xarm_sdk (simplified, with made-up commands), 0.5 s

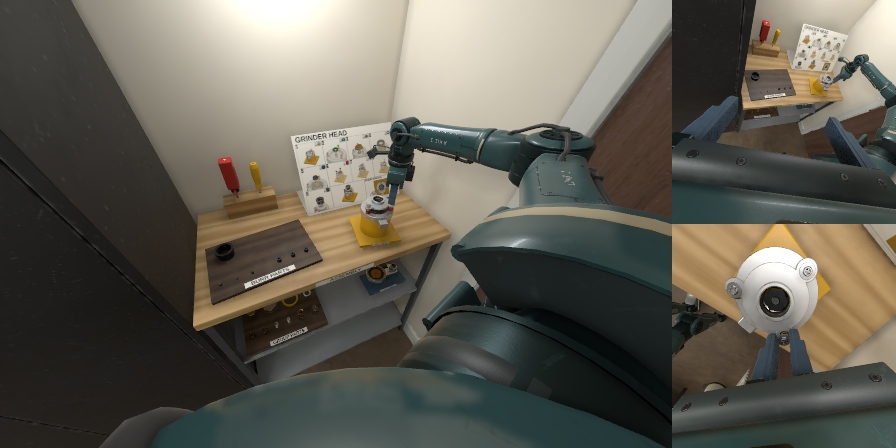R 443 -554 156, 0 0 -100, 55 -84 0, 15. L 295 182 587, 54 -59 -60, -60 -77 21, 110. Base. Head -38 42. Camera 95 -52 573, 58 -46 -67, -62 -78 0
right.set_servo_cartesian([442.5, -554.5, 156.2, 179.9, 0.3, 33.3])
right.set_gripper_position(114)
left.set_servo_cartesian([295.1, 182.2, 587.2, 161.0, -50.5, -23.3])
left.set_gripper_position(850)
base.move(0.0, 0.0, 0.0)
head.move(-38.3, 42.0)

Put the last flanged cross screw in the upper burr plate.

right.set_servo_cartesian([442.4, -554.6, 143.6, 179.9, 0.3, 33.3])
right.set_gripper_position(76)
left.set_servo_cartesian([295.0, 182.3, 587.1, 161.0, -50.5, -23.3])
base.move(0.2, 0.2, 0.0)
